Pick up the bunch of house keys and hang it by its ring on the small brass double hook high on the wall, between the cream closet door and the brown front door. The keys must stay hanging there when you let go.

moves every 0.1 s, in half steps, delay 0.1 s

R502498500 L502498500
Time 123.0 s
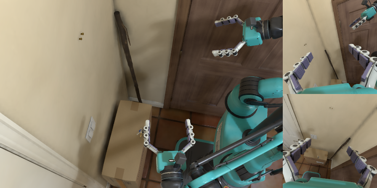C566 R563717402415550515517499599116e691749376 L518716323496507600600505504116e616720307

R502500500 L502500500
R502508500e500512500 L502508500e500510500
R504520502e500524496 L502520502e500524500
R504534502e498538496 L502534502e500538500
R502546500e500548498 L502544500e500546500
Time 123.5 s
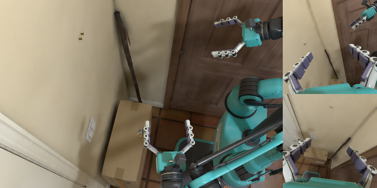C566 R563720402415550515517499599116e691753376 L518719323496507600600505504116e616723307

R502556500e504556498 L504556500e502550500
R502562500e506560498 L504560500e502552500
R502556500e504556498 L504556502e502552500
R502552500e502554500 L502550502e500552500
R502548502e500552500 L502548500e500552500
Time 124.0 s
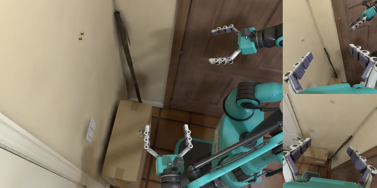C566 R563733402415550515516499599116e691765375 L518732323496507600600505504116e616734307

R502550502e500552500 L502550500e500554500
R502550500e500554500 L502552500e500552500
R504552500e502554500 L502552500e500552500
R504550500e500552500 L502550502e500552500
R502550500e500552498 L502550500e500552500
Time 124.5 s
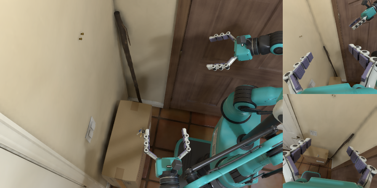C566 R563744402415550515516499599116e692776375 L518743323496507600600505504116e616745307

R502550500e500552500 L502550502e500552500
R502548502e498550500 L502546500e500552500
R502546502e500550500 L502546500e500552500
R502548502e500552500 L504548500e500552500
R502550500e500554500 L504550500e500554500
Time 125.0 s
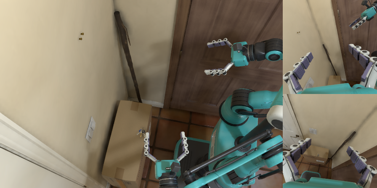C566 R563755402415550515517499599116e691787375 L518754323496507600600505504116e616757307

R502552500e500554500 L502552502e500554500
R502552500e502554500 L502550502e500554500
R502550500e500552500 L502550502e500552500
R502544500e498548500 L502542500e500552500
R504532500e494540502 L502532500e498548500
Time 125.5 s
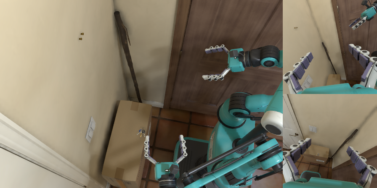C566 R563767402415550515516499599116e691799375 L518766323496507600600505504116e616768307

R504520500e494526502 L502520500e498534500
hold
hold
hold
R486518497502494494460
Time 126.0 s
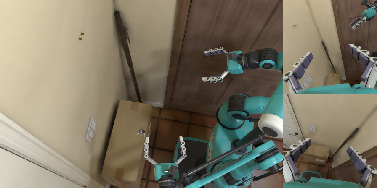C566 R563769402415550515516499599116e691802376 L518768323496507600600505504116e616772307

R466538494503488488460
R447570489505480480460
R435592484505474476460
R435608480507470476460
R439614480507466478471
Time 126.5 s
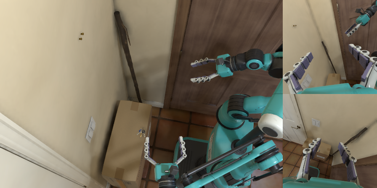C566 R552784400420560505502494600051e688799375 L518769323496507600600505504116e616772307

R445616483507466480500
R447618485507464482500
R447620485507464482500
R449620487507464484500
R451620489505466486500
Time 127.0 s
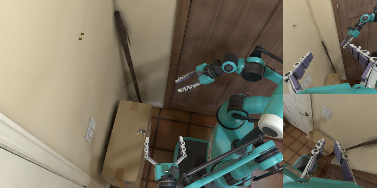C566 R539811396430570489475490596033e682794374 L518769323496507600600505504116e616772307

R452620493505464488500
R452620493505464490500
R452620495505462490500
R454622495504462492500
R456622495504462492500
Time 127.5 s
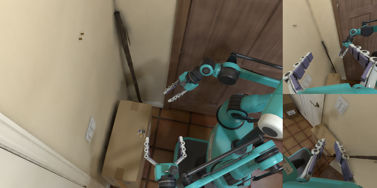C566 R528837395440576474449489585033e667783376 L518769323496507600600505504116e616772307

R458622497504462492500
R460622498504460492500 L504496500
R460622498502460492500
R462624498502458492500
R462624498502458492500
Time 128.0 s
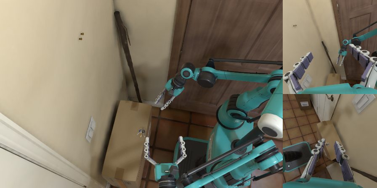C566 R518865394454579459425491566033e637773386 L518768323496507600600505504116e616772307

R464624498502458494500
R466624498502460494500
R468624498502460494500
R468624500502460494500
R468626500502460496500
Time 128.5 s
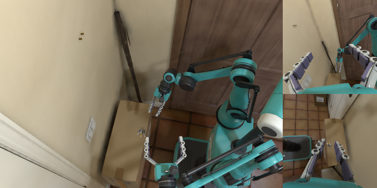C566 R510893393472581448409493540033e600776400 L518768323496507600600505504116e616772307

R468626500502462496500
R470626498500462496500
R470626500500464496500
R472626500500464496500
R470626500500464498500
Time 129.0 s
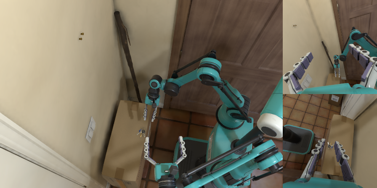C566 R503921393489581443401496513033e569795410 L518768323496507600600505504116e616772307

R472626498500462498500
R472626500500462498500
R472624500502464498500
R476614501500468500500
R480598499500472500500
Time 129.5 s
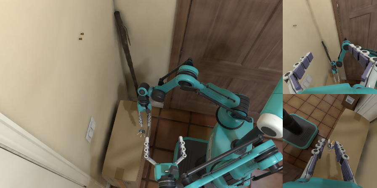C566 R497949393506581442401497486033e550822413 L518768323496507600600505504116e616772307

R488574499500478500500
R492552500502486500500
R496528500502492500500
hold
R502500500
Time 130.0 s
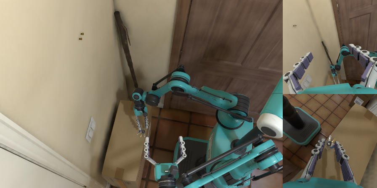C566 R495960393513581443403497475033e545834413 L518768323496507600600505504116e616772307

R502498500
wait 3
R502496500
R502494500
hold
R502494500
hold
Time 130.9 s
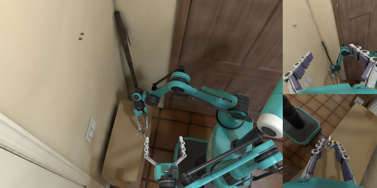C566 R495960393513581443403497475033e545834413 L518768323496507600600505504116e616772307

hold
hold
R504508494
R505518488
R505532484500498500500
R503538484
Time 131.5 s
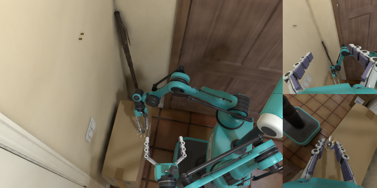C566 R495963391513581443403497475033e544836413 L518768323496507600600505504116e616772307

R503538488
R502532492
R502522496
R502516500
R500510500
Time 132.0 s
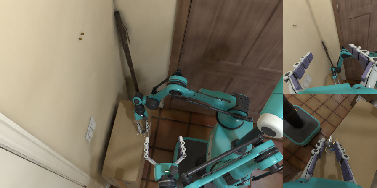C566 R495970389513581443403497474033e542842412 L518768323496507600600505504116e616772307

R500508502
hold
R502500500
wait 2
R502498500500500500466
hold
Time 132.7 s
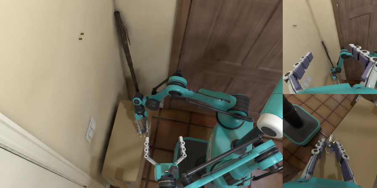C566 R495971390513581443403497474033e542843412 L518768323496507600600505504116e616772307

hold
hold
R502500500
hold
R502494500
R502480500
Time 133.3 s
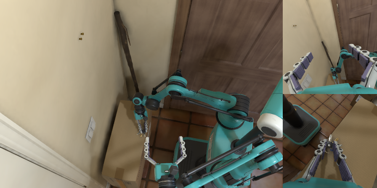C566 R495971390513581443403497474021e542843412 L518768323496507600600505504116e616772307

R502464500
R502450500
R502448500
R502454500
R502466500
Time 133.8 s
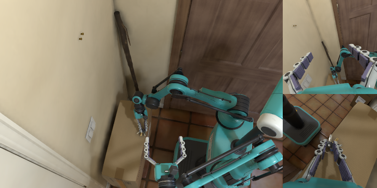C566 R495964390513581443403497474021e544836412 L518768323496507600600505504116e616772307

hold
hold
hold
hold
R502494500 L504494500
R502486500e498496500 L504488500e496490498
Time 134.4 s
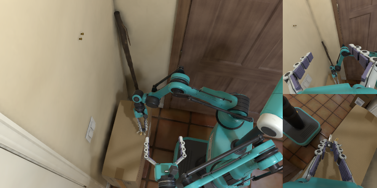C566 R495961390513581443403497474021e544834412 L518768323496507600600505504116e616772307

R502476500e498484500 L504476500e496478498
R502462500e498472500 L504464500e496464498
R502450500e498460500 L504450500e496456498
R502442500e500452500 L504442500e496454498
R502444500e500454500 L504444500e496452498
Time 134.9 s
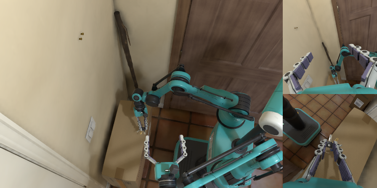C566 R495953390513581443403497474021e545826412 L518761323496507600600505504116e616766307

R502446500e498456500 L502448500e496452498
R502452500e498462502 L502452500e496452498
R502454500e498462502 L502454500e496452498
R502452500e498460502 L504450500e498450498
R502446500e498456500 L504446500e498450498
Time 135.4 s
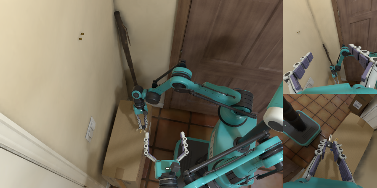C566 R495943390513581443403497474021e545816412 L518750323496507600600505504116e616756307

R502450500e498458500 L504450500e498452498
R502452500e498460500 L504452500e496452498
R500454500e496462502 L504454500e498450498
R500448500e498458502 L504448500e498448498
R502448500e498456500 L504448500e496450498
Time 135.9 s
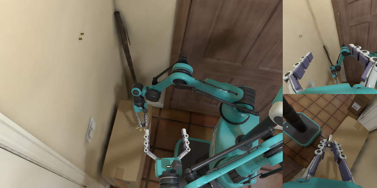C566 R495932390513581443403497474021e545806411 L518740323496507600600505504116e616746307

R504448500e498458500 L504450500e496450498
R504452500e498460502 L504452500e496452498
R502450500e498460502 L504452500e496452498
R500450500e498460502 L504450500e496452498
R500450500e498460500 L504450502e496452498
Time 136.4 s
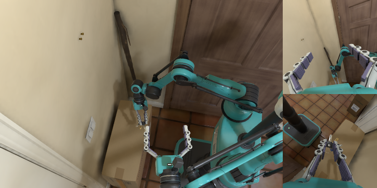C566 R495922390513581443403497474021e545795411 L518730323496507600600505504116e616736307

R502452500e498460502 L504452500e496452498
R502450500e498460502 L504450500e496450498
R502450500e498460502 L504452500e496450498
R502452500e498460502 L502452500e496452498
R502458500e496466502 L504458500e496452498
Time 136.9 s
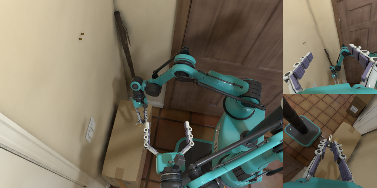C566 R495912390513581443403497474021e545785411 L518720323496507600600505504116e616726307

R502468500e494474502 L504466500e498454498
R502480500
hold
hold
hold
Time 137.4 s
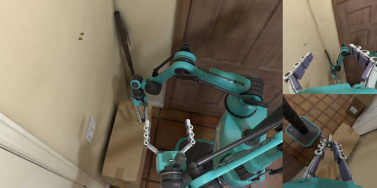C566 R495908390513581443403497474021e544782412 L518716323496507600600505504116e616720307

hold
hold
R496472506502494504500
R487444513507490512500
R475408520513482521500
R468386524516478527500 L504496500
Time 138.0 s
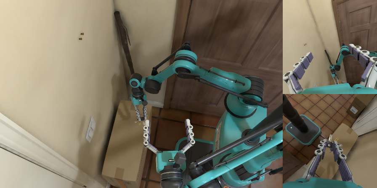C566 R493901392511584446405493469021e547774411 L518716323496507600600504504116e616720307

R462370526518476531500
R460366528520476533500
R460366528522474533500
R462366528524474534500
R462368528526474534500
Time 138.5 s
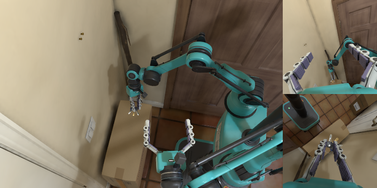C566 R484873397500592461416479449021e560751405 L518716323496507600600505504116e616720307

R464368530526476534500
R464370530528476532500
R466372530530474530500
R466374530532474528500
R468374530532474528500
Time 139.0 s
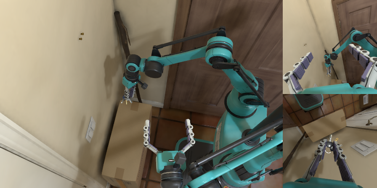C566 R476846404485597480433475430021e576736400 L518716323496507600600505504116e616720307

R468374532534476526500
R470372532535474524500
R470372532537474522500
R470370530537474520500
R470368530537474520500
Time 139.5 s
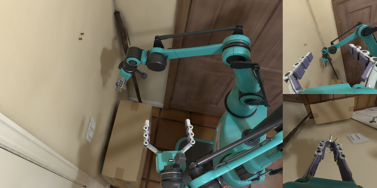C566 R469819411471596501452486413021e589728396 L518716323496507600600505504116e616720307

R470366530539474518500
R472364530539474516500
R472364530539474516500
R472362530539472514500
R470362530539472514500
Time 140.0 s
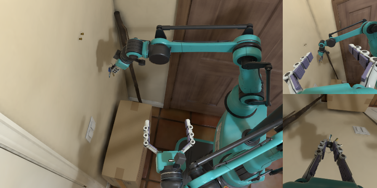C566 R463791417458589520471508405021e596725394 L518716323496507600600505504116e616720307

R472360530539472512500
R472360530539474510500
R474360530539474510500
R474362530539474510500
R476372529535476512500
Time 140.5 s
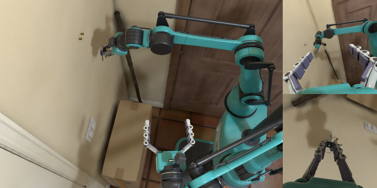C566 R457761424447578534489533406021e597725393 L518716323496507600600505504116e616720307

R478388525531480512500
R485414519523484509500
R489440513518488507500
R496464508512494505500
hold
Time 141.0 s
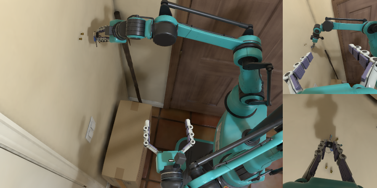C566 R453744427439568540497549413021e595725393 L518716323496507600600505504116e616720307

hold
R502496500
hold
hold
R500488492
R499478484
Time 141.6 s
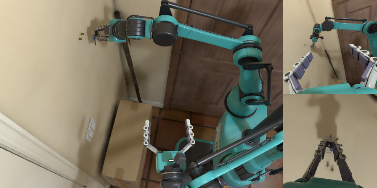C566 R453743427439568541497550413021e595725393 L518716323496507600600505504116e616720307

R496468474
R492464467
R488462467
R482464469
R477470479
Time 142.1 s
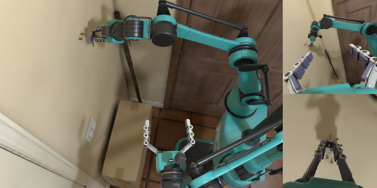C566 R451737421439568541497550413021e589728392 L518716323496507600600505504116e616720307

R475480490
R476488501
R478494505
R482496505
R486498505
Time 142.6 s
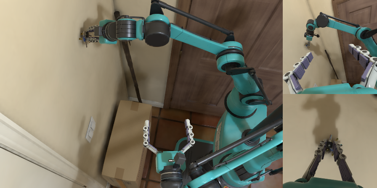C566 R445734419439568541497550413021e579733392 L517716323496507600600504504116e616720307

R490498503
R494498504
R498500502
R498504502
R500508502
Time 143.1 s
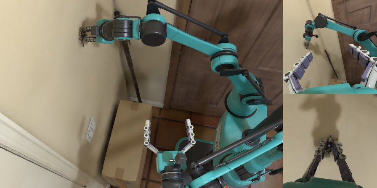C566 R443734420439568541497550413021e576735392 L518716323496507600600505504116e616720307

hold
R502504502
hold
hold
hold
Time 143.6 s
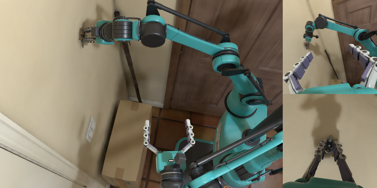C566 R442736420439568541497550413021e577734392 L518716323496507600600505504116e616720307

R502498502500500500540
R502498502500500500540
R502498502500498500540
R504498502500500500535
hold
hold
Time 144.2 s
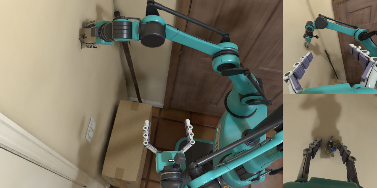C566 R442736420439568541497550413064e578734392 L517716323496507600600504504116e616720307

R506494500
R522488493
R545480487
R576468475
R600456466
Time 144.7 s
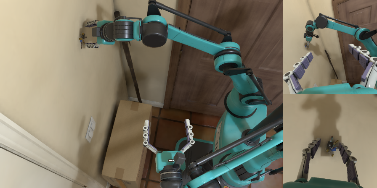C566 R446734419439568541497550413064e584730391 L517716323496507600600504504116e616720307

R615450461
R614450463
R594460470
R569470478
R541482488
